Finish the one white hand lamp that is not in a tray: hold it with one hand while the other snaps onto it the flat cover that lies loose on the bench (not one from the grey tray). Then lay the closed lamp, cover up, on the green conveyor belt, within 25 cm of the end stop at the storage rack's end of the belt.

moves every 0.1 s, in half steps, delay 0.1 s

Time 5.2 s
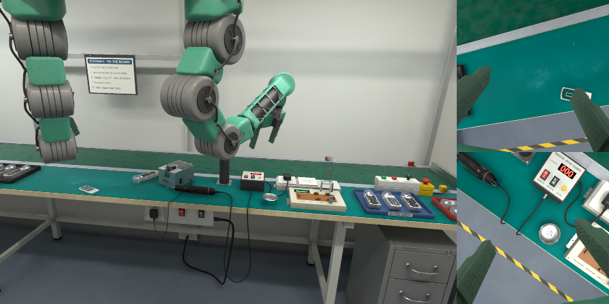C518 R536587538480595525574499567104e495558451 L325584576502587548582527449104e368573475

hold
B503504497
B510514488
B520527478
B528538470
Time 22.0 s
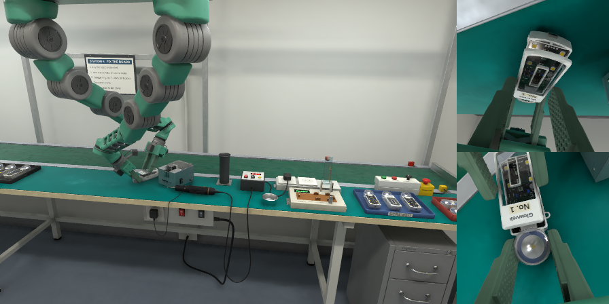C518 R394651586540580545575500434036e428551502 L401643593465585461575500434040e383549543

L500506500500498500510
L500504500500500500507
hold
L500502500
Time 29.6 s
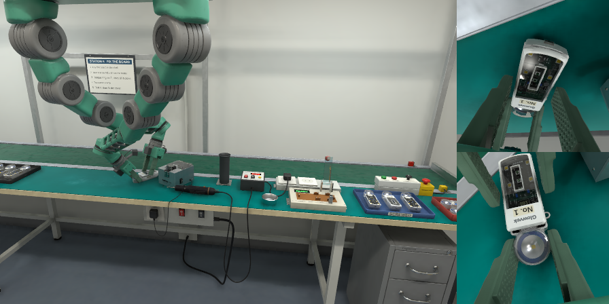C518 R394651586540580545575500434036e428551502 L402646594474592470575500434049e377557533

L500496502492500507460
L500498502496500502460
L498500498500500500500
hold
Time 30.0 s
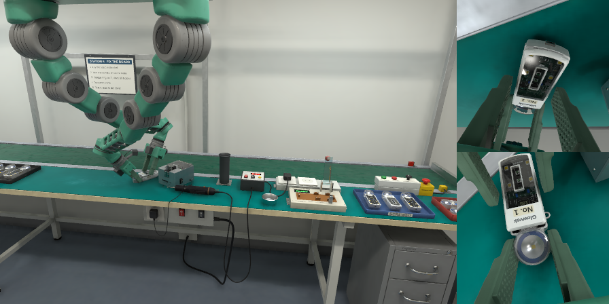C518 R394651586540580545575500434036e428551502 L402646594470589466575500434049e380554537

hold
L502500502
hold
L500500500500500500460
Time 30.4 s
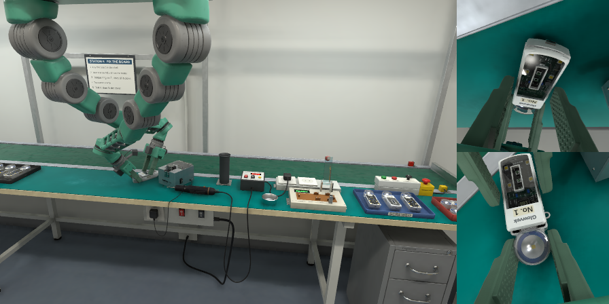C518 R394651586540580545575500434036e428551502 L402646594470590467575500434041e379555537

L500500500500500500490
L500500500500500500490
L500500500500500500490
hold
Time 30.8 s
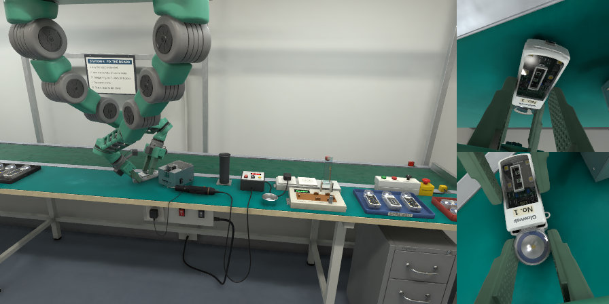C518 R394651586540580545575500434036e428551502 L402646594470590467575500434040e379555537

hold
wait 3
L502500502500500498500
L504500504502500496500
L502500504502500494500
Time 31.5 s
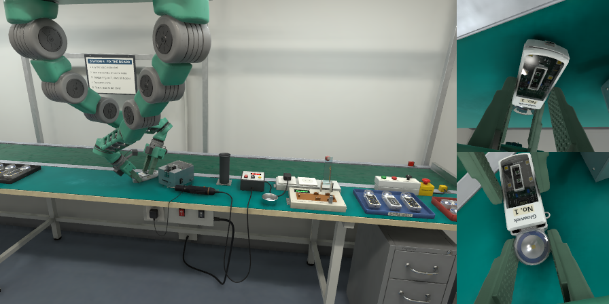C518 R394651586540580545575500434036e428551502 L402646594472590467575499434040e379555537

L500502500503502492500
L500504498501502492500
L500504498502500496510
L500500502500500498509
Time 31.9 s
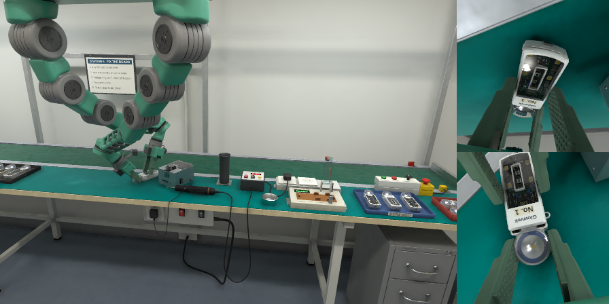C518 R394651586540580545575500434036e428551502 L402646594476592468574497433040e377556535

hold
hold
hold
hold
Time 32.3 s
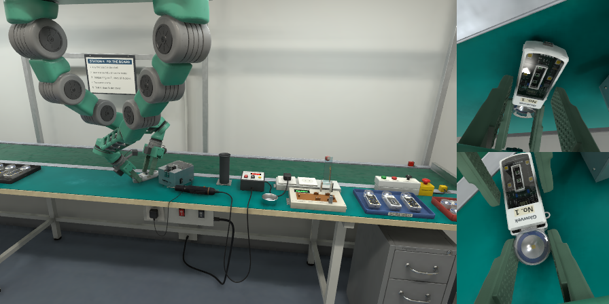C518 R394651586540580545575500434036e428551502 L402647594476592468574496433049e377557535

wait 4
L496494496500498506500
L494488494497498512500
L493490492491500515500
L496492494489500513500
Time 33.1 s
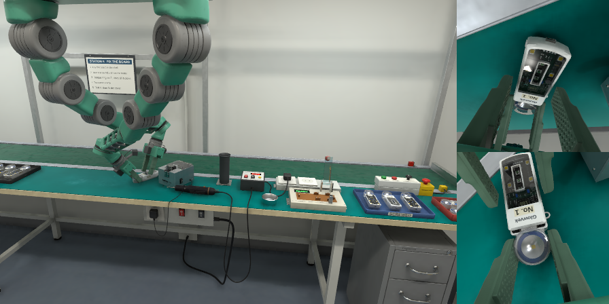C518 R394651586540580545575500434036e428551502 L401645593473590467575499434049e378556535

L498496496493500509500
hold
hold
L498500498500500500477
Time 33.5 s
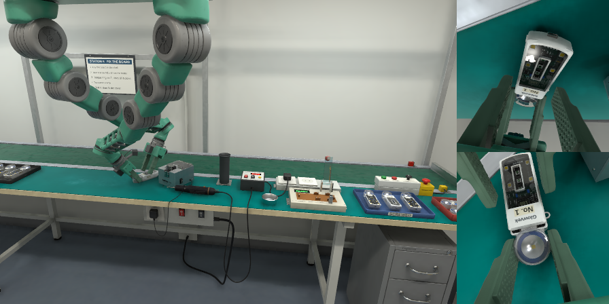C518 R394651586540580545575500434036e428551502 L401644593467587463575500434049e381552539

hold
L500500500
hold
hold
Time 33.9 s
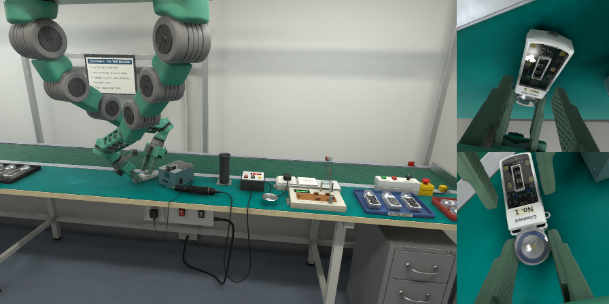C518 R394651586540580545575500434036e428551502 L400644592467587463575500434045e381552539

hold
hold
hold
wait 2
L500504500
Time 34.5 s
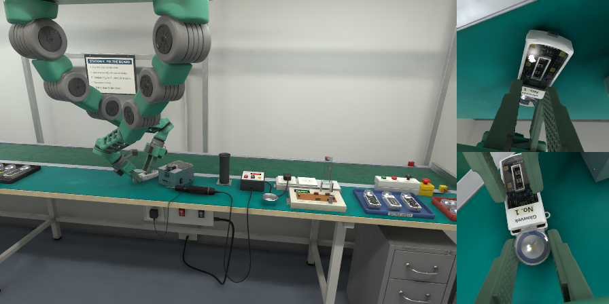C518 R394651586540580545575500434036e428551502 L401644593467587463575500434026e381552539

L500508500
L500512500
L500514500
L498518498
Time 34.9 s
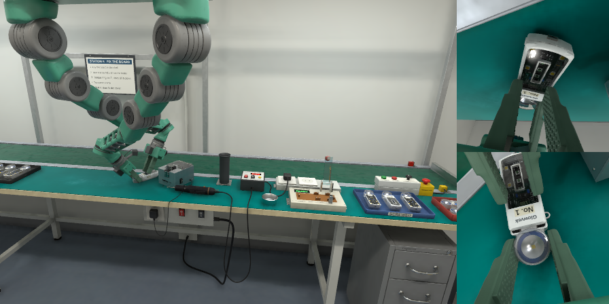C518 R394651586539580545575500434036e428551502 L401646593467587463575500434026e381552540

L498522498
L498522498
L498524496
hold
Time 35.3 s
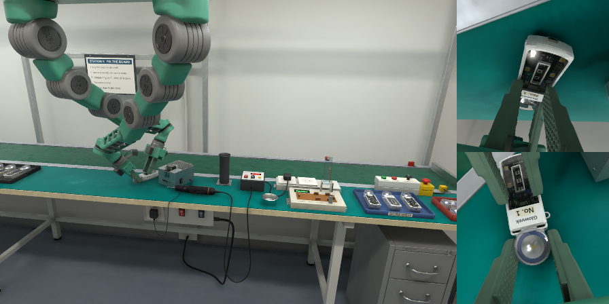C518 R394651586539580545575500434036e428550502 L401646593467586462575500434026e382551541

L498522496
L498516496
L498508498
L498498498
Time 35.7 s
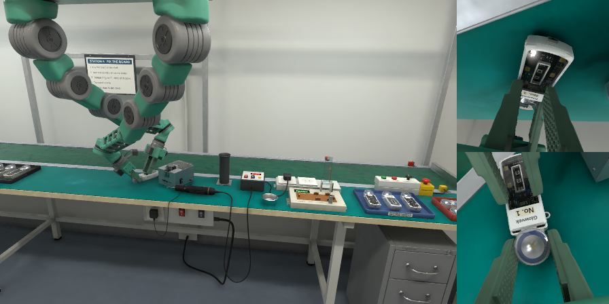C518 R394651586540580545575500434036e428551502 L401646593466586462575500434026e382551541

L500490498
L500484500
L500482502
hold
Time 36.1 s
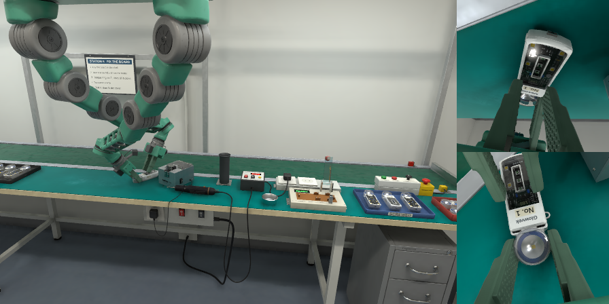C518 R394651586540580545575500434036e428551502 L401644593467587463575500434026e381553539

hold
L500500498
hold
hold
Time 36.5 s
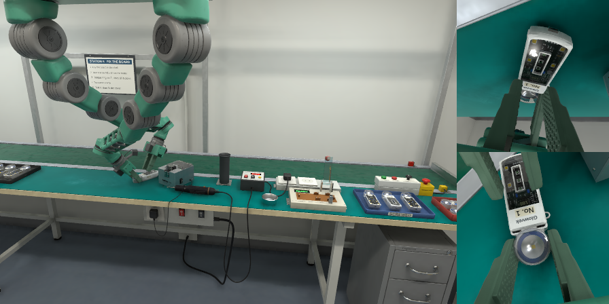C518 R394651586540580545575500434036e428551502 L400643593467587463575500434026e380553539

hold
Le502492506
Re500500500 Le505482508
L500500502
L500488502e500488504
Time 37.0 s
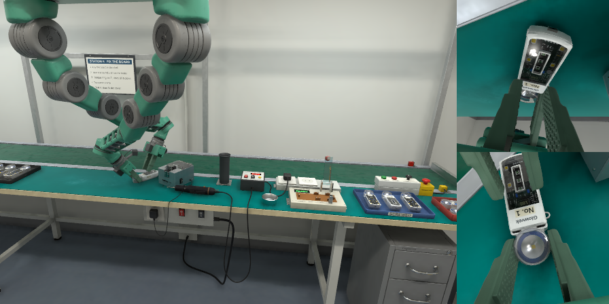C518 R394651586540580545575500434036e428550502 L400643593467587463575500434026e381551539

Re500500500 L499466508e498484500
R500492500 L483444515
R500478500 L461434517
R500456502 L443432516
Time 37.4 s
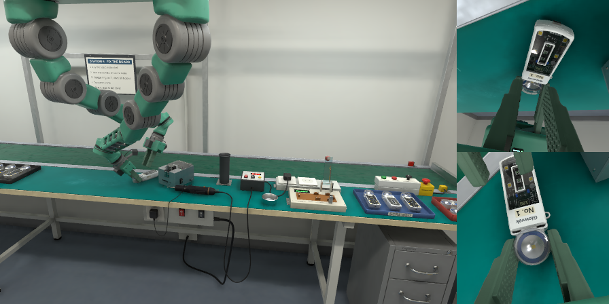C518 R395650586539580545575500434036e430553500 L398634595467587463575500434026e378547538

R506436506 L431432517
R519420515 L427436518
R536414523 L425438518
R553422536500498498500 L427438518
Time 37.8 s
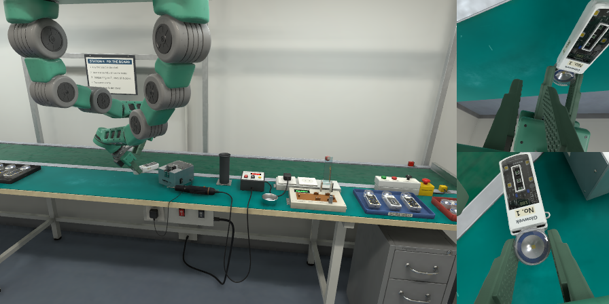C518 R396638587539581545575500434036e436558496 L386622598467587463575500434026e373545536

R570436547 L427436518
R580450550500498498500 L427436518
R584458552502498500500 L427436518
R588464550502498500500 L429440517
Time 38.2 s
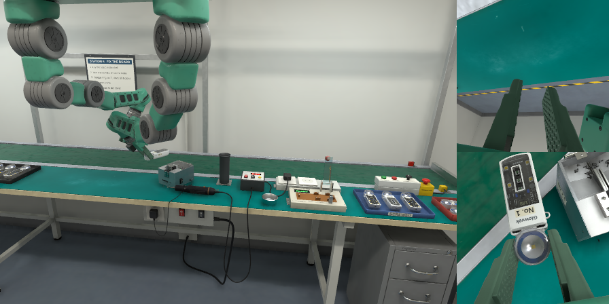C518 R410623596539581545576500435036e444561495 L370608602467587463575500434026e367538535

R592470547502496498500 L435444515
R593474543 L445452512e484482505
R595478539500498500500 L457462509e486490505
R599480537500498500500 L470476506
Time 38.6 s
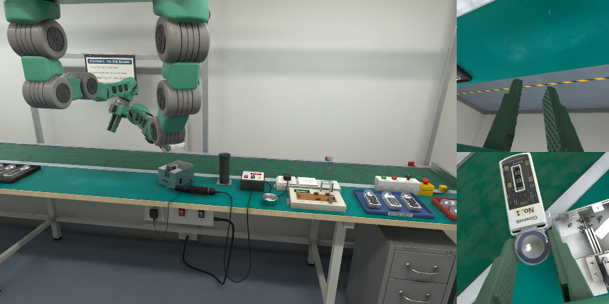C518 R429617606538580546578500437036e452563495 L356596605467587463575500434026e363532535

R601484535
R601488531500496498500
R602488526
R604490522502498500500
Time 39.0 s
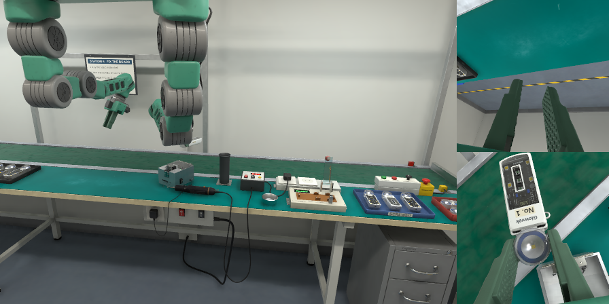C518 R451613614536581547579500439036e459563495 L352593606467587463575500434026e362531536

R604490520502498500500
R606496516
R605498512500498500500
R601498508500496500500
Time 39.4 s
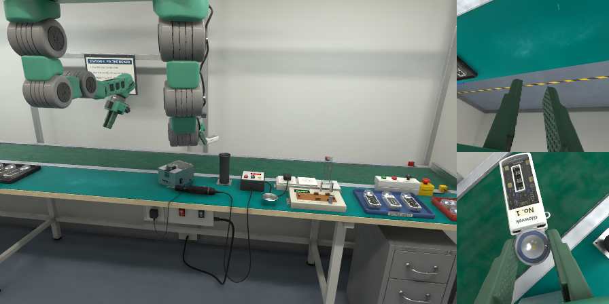C518 R473612618536580547580500440036e465564495 L352593606467587463575500434026e362531536

R597498507
R581498506502498498500
R565498505
R540500501
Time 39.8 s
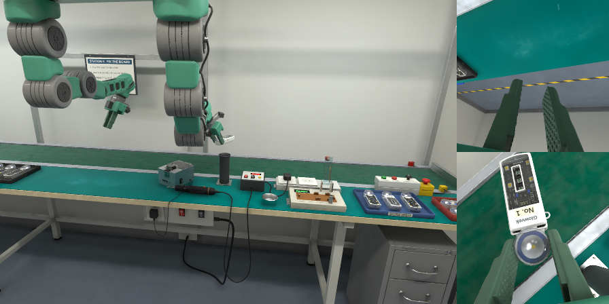C518 R493611620534580548581500442036e471564495 L352593606467587463575500434026e362531536

R516500501500500500500
R502500500
hold
hold
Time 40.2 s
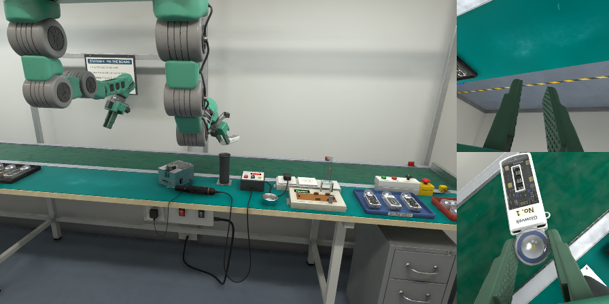C518 R499611620534580549582500442036e472564495 L352593606467587463575500434026e362531536

B500499500
B501495500
B502490500
B503485500
B504479501
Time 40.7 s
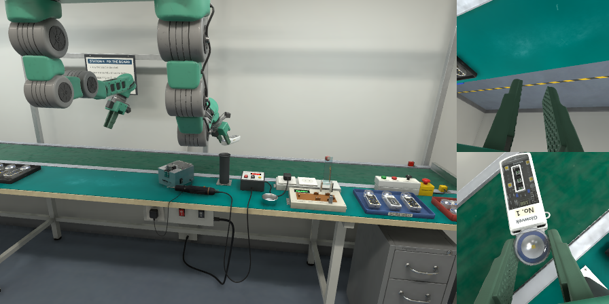C518 R501612620534580548581500442036e474564495 L354593605467587463575500434026e364531535

B505474501
B506470501
B507466501
B508462501
